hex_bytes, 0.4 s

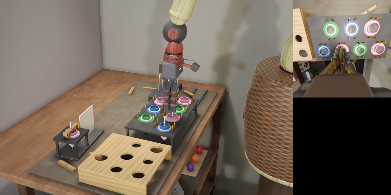R 87 557 1150, -2 100 2, 39 -1 92, 1. Base. Camera 687, 0 41 91, 100 0 0

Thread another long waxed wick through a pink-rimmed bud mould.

80D801837800800800FFF800800800
